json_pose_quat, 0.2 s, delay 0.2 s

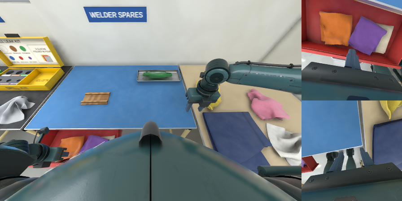R 370 -205 937, 0 0 -100, 3 -100 0, 50. L 201 410 797, 17 0 -99, 0 -100 0, 0. Base. Head 0 52. Camera 105 0 1335, 62 0 -78, 0 -100 0
{"right": {"position": [0.370, -0.205, 0.937], "rotation": [0.000, -1.000, -0.016, -0.002], "gripper": 0.050}, "left": {"position": [0.201, 0.410, 0.797], "rotation": [0.002, 0.997, 0.001, 0.083], "gripper": 0.000}, "base": [0.000, 0.000, 0.000], "head": [-0.001, 0.902]}

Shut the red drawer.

{"left": {"position": [0.153, 0.423, 0.795], "rotation": [0.002, 0.990, 0.001, 0.139]}}
